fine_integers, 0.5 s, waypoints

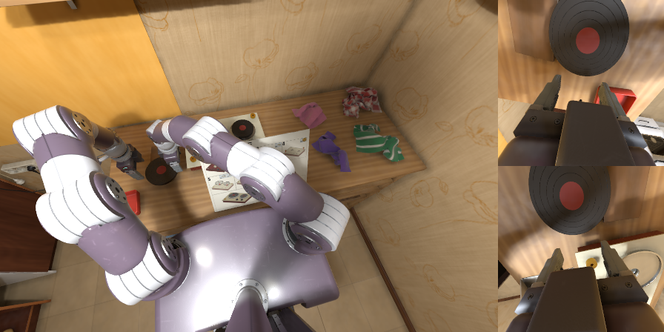R 481 191 103, 9 5 -99, 100 0 9, 74. L 482 353 101, 5 0 -100, -100 0 -5, 74. Base. Camera 5 -12 829, 46 -11 -88, -23 -97 0
48055,19087,10331,21980,21952,1528,7393,48200,35328,10140,-21974,21904,-506,7366,0,0,0

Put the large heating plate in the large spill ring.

48025,19042,10088,22002,21984,1592,7393,48091,36588,8940,-21975,21826,-490,7366,-19,39,4
